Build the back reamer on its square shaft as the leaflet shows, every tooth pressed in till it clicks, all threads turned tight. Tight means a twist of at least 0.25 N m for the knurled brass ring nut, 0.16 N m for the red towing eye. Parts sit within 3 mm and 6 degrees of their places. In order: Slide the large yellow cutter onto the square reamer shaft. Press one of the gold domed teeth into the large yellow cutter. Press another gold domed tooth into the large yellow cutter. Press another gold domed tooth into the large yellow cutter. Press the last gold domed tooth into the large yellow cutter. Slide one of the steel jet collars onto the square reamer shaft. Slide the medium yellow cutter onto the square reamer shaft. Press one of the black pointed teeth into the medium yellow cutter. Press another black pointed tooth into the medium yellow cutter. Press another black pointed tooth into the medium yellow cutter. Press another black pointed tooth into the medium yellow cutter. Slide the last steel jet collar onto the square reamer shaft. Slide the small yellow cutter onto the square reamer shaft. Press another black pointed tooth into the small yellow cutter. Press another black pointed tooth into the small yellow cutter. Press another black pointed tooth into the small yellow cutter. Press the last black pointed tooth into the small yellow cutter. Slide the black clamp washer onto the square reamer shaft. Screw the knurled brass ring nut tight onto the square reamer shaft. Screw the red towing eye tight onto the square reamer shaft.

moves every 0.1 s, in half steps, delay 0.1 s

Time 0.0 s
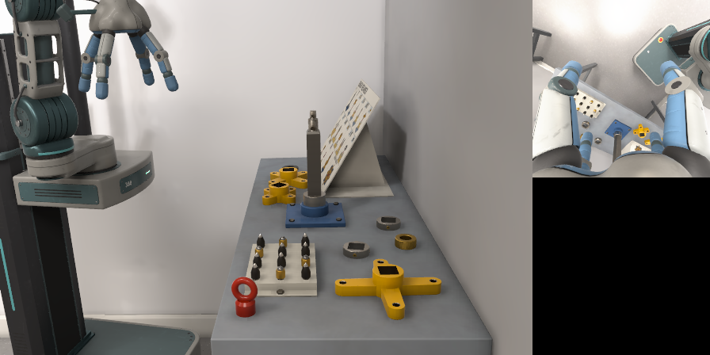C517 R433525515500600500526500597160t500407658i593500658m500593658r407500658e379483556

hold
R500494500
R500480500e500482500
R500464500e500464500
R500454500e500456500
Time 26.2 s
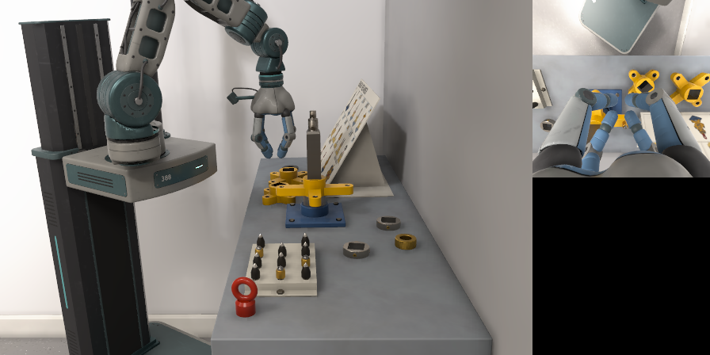C517 R502578578501600500575499566024t500478657i522500658m500522657r478500658e450474550

R461514400
R472518396
R480522394
R485522395499500502500
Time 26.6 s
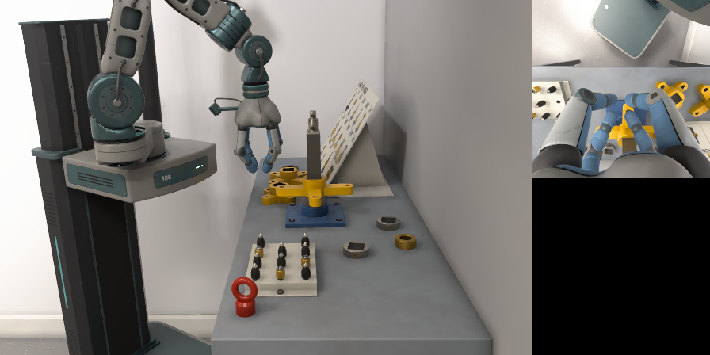C517 R494581557501600501575499566024t500478657i522500658m500522657r478500658e439472542

R487524395
R493524394e496510475
R496526393e505516472
R497528394e513516468
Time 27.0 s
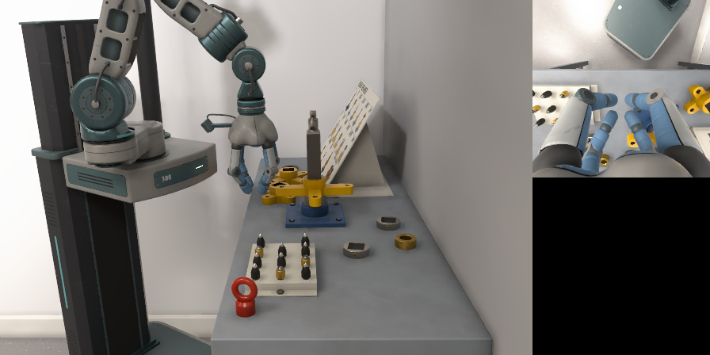C517 R492586534500600501575499566024t500478657i522500658m500522657r478500658e437473536

R502530395e520520462
R505532397
R504536402
R507540409
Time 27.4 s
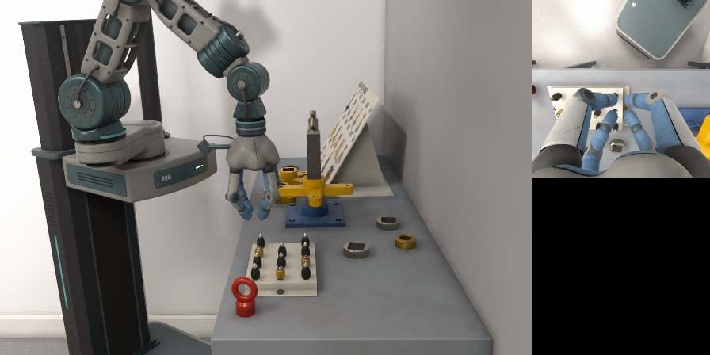C517 R492593512500600501575499566024t500478657i522500658m500522657r478500658e442477528

R505544435
R504544464
R503540485
R502534497t500505500i495500500m500495500r506500500
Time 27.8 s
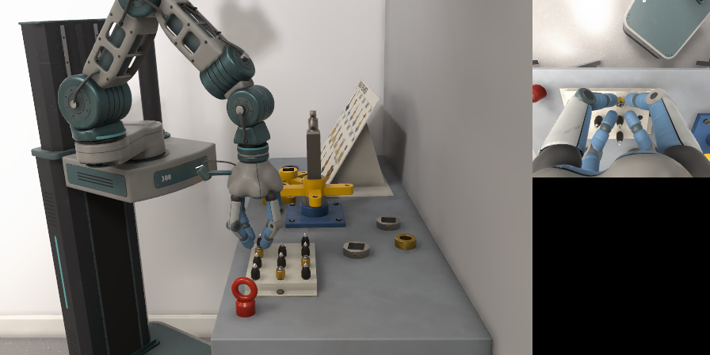C517 R493602499500600501575499566024t500478657i522500658m500522657r478500658e448483520

R500522500
Rt500505500i494500500r506500500
Rt500505500i494500500m500495500r506500500
Rt500503500i499500499m500495500r501500499
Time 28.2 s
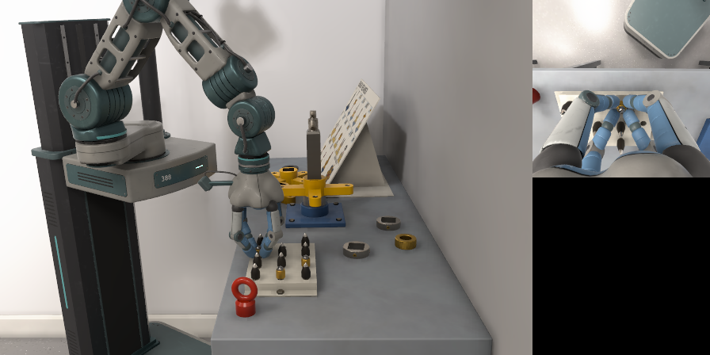C517 R493606499500600500575500566015t500483658i517500658m500518658r483500658e451486518

Rt500508495i486500492m500487493r515500492
Rt500517489i473500482m500474483r528500482
Rt500524484i463500473m500464473r537500472
R500500500t500522485i465500474m500465474r536500473
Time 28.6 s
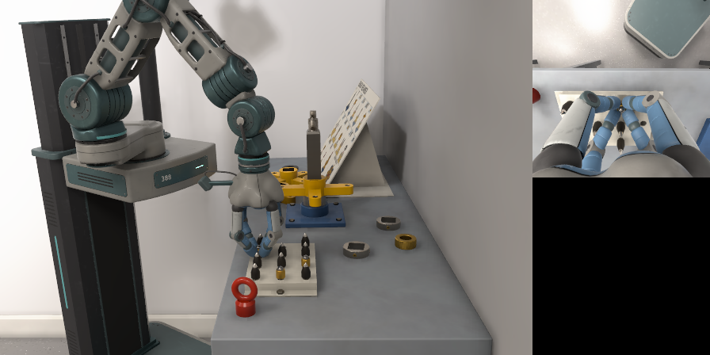C517 R493606499500600500575500566011t500486656i515500657m500515657r485500657e451486518

R500498500t500522486r535500474
R500484500
R499468502t500521487i465500475
R496452512
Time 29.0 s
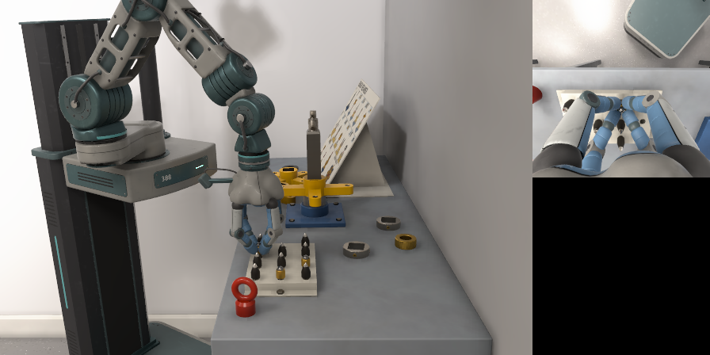C517 R493604499500600500575500566010t500486656i515500657m500515657r486500657e450485519

R495444528
R496442556
R500444582
R509454597
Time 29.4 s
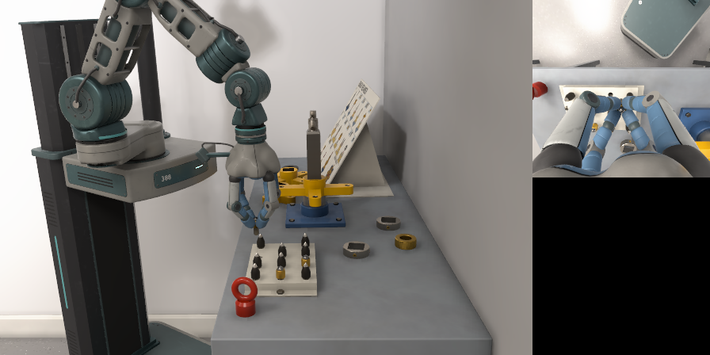C517 R492592508501600500575499566010t500486656i515500657m500515657r486500657e443478524

R515464605
R522474607
R526478608
R529484607
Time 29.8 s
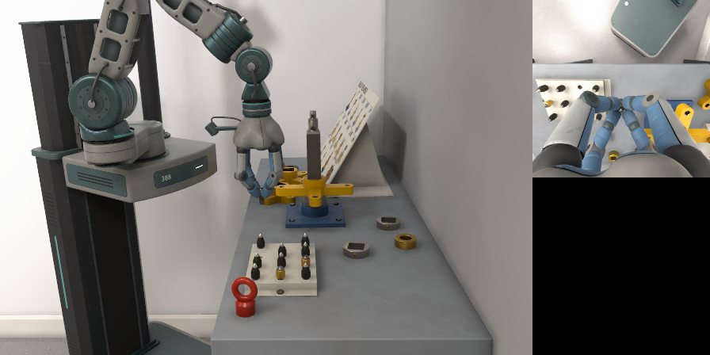C517 R496585530500600500575500566010t500486656i515500657m500515657r486500657e440474533

R532488607
R535492605e529508531
R533496598
R526502580
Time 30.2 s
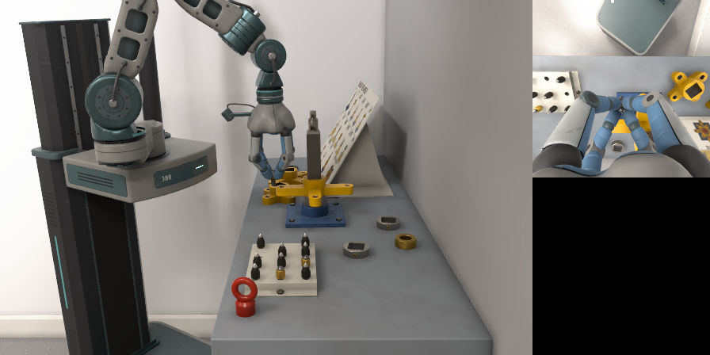C517 R503582553500600500575500566010t500486656i515500657m500515657r486500657e445474540

R521508560
R514514532
R505516511m500465473
R502510501
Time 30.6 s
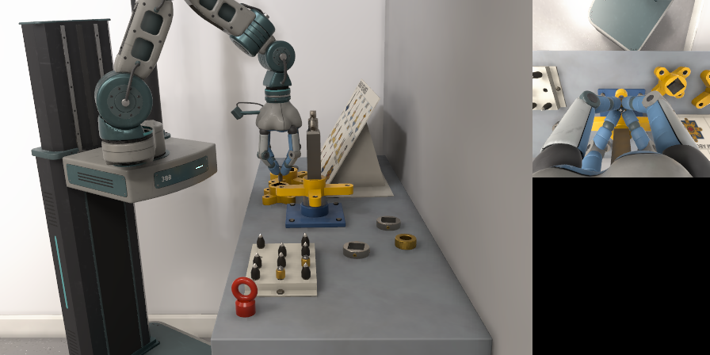C517 R507585564500600500575500566010t500486656i515500657m500515657r486500657e452475545

hold
hold
R498502499
R500506497
R500512497500502500500
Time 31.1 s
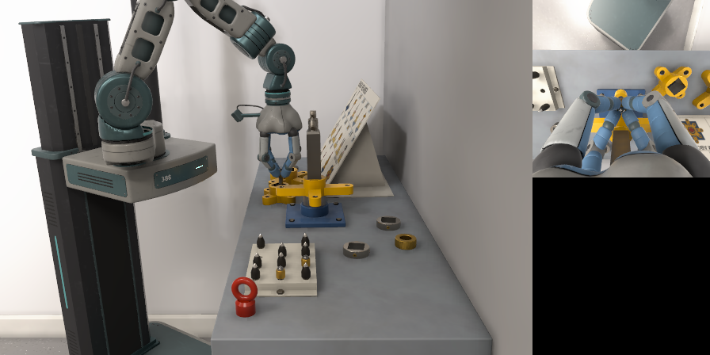C517 R507586564500600500575500566010t500486656i515500657m500515657r486500657e453476546

R498518499
R498520499
R498524499
R498526499
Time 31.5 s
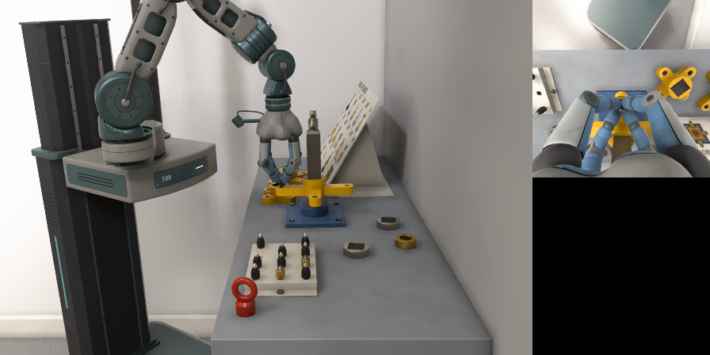C517 R507589563500600500576499565010t500486656i515500657m500515657r486500657e454477546

R498522499
R498518499
R498520499
R498520499t500522486m500467475
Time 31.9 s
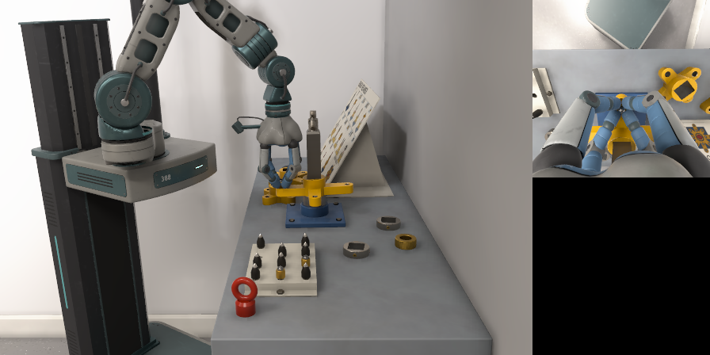C517 R507592563501600501576499565010t500486656i515500657m500515656r486500657e456478547

hold
R498522499
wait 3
R498522499
hold
Rt500518490i471500481m500472482r529500481
R498512499t500507496i488500494m500489494r512500494
R498502499t500499500i501500500m500501500r499500500
R498500499t500497500i503500500m500503500r497500500
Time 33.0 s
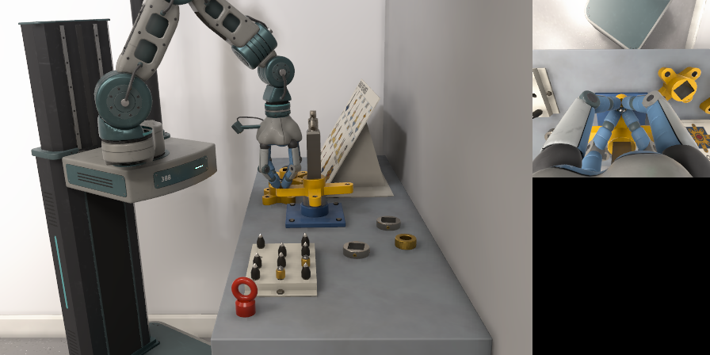C517 R507592563501600501576499565011t500485656i516500657m500516656r485500657e456478547

R498502499499500502500t500496500i504500500m500503500r497500500
Rt500497500
Rt500499500r498500500
R498500499m500501500
R498486499r498500500
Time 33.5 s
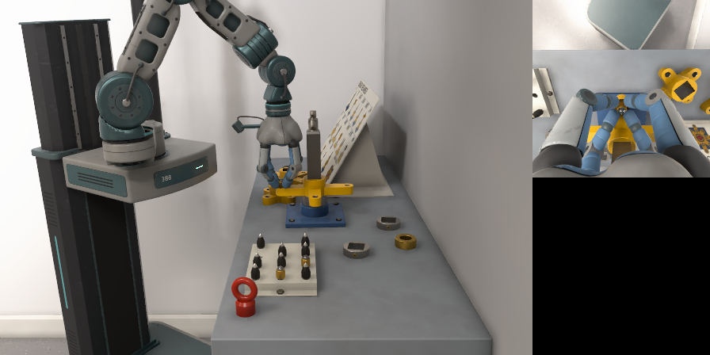C517 R507592563500600500576500565018t500481656i520500657m500519656r483500656e456478547

R500468497500498500500r498500500
R498460482500486500500r499500500
R498464459500472500500t500498500i501500500m500501500r498500500
R496478438500464500500t500497501i502500500m500501501r498500501
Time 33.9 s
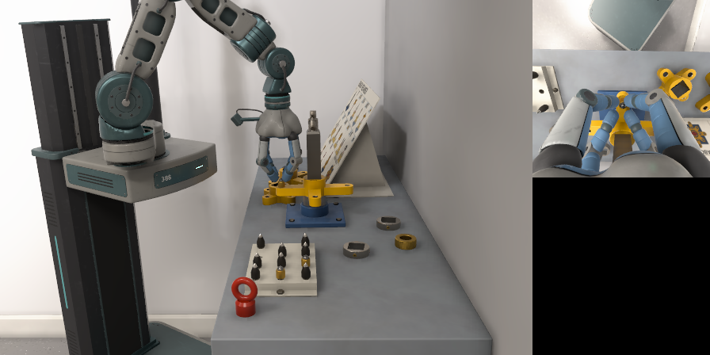C517 R506587562500600500573500569019t500482656i520500657m500520656r481500656e453476545

R495492425500462500500m500502501r498500501
R498504417499462502500r498500501
R500510414500462500500t500499501
R503512411500462500500
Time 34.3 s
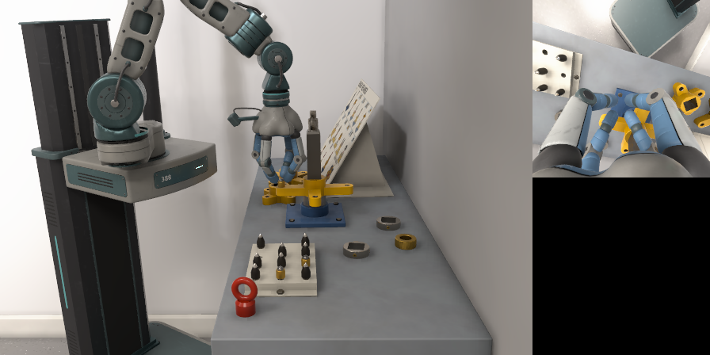C517 R505584546500600500551500586023t500479657i522500657m500521657r479500657e449475539

R505514407498462499500
R509516405498462499500
R511516407500460500500
R512518405500460500500
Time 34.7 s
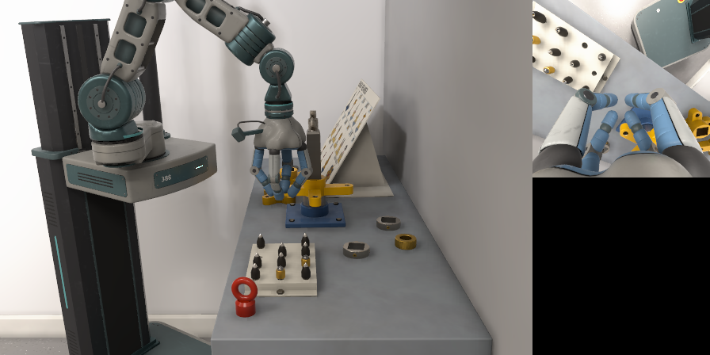C517 R507587527500600501525499597024t500478658i522500657m500522657r478500657e451477533

R515520405498462499500
R517520404498462499500
R521522406498462499500
R524528409498462499500
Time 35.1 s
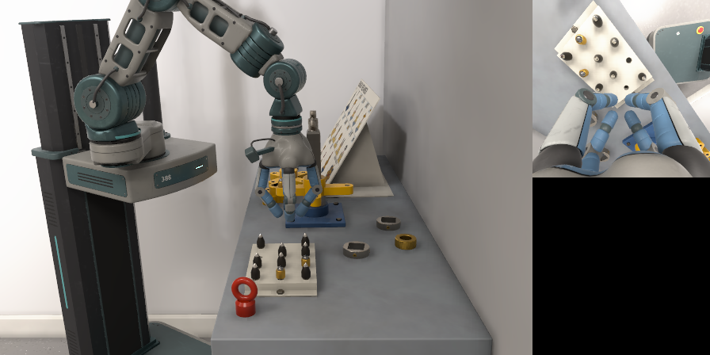C517 R510591506500600501496499600024t500478658i522500657m500522657r478500658e456482524

R525532414498462499500e530544455
R520540435498472499500e527544463
R512546459498486499500
R507544483498494499500
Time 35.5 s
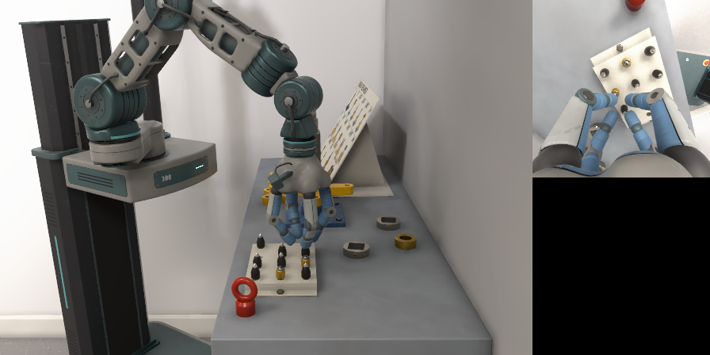C517 R514598488499600501471499596024t500478658i522500657m500522657r478500658e462491514

R502538497t500505500i496500500m500496500r505500500
R500522500m500495500
R500510500t500505500r505500500
R502502501t500505500i496500500m500495500r505500500
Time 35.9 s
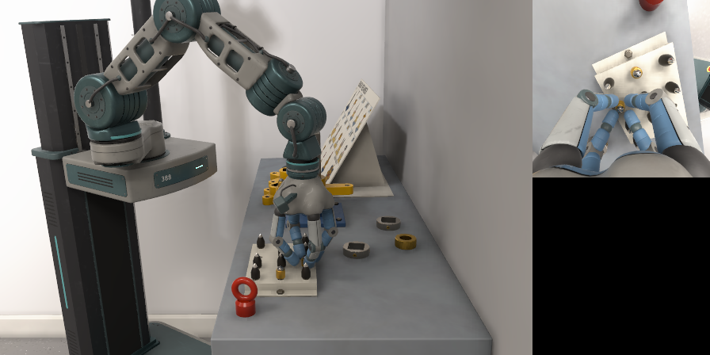C517 R515606486500600501469499595018t500482658i519500657m500519657r481500658e466495511

Rt500505500i496500500m500495500r505500500
Rt500500499m500500499r500500499
Rt500505498i496500498m500494497r507500497
Rt500515492i482500490m500479488r521500488
